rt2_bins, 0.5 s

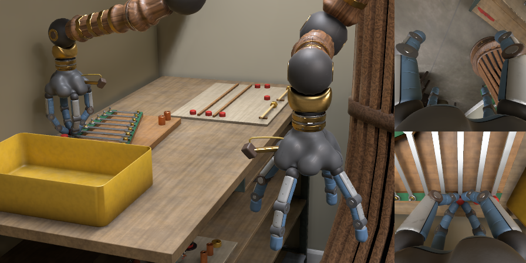R 662 -566 62, 0 0 -100, 100 0 0, 15, tips 0 -17 178, 18 -1 179, 0 18 178, -18 -1 178. L 476 329 105, 0 0 -100, 44 -90 0, 195, tips 0 110 179, 110 0 179, 0 -110 179, -110 0 179. Base. Camera 1157 1236 653, -43 -85 -32, -89 46 -2

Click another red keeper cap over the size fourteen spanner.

0 128 128 126 128 128 128 255 128 128 128 127 128 126 127 129 129 130 129 126 128 129 128 128 128 128 0 128 128 128 128 128 128 128 128 128 128 128 128 128 128 128
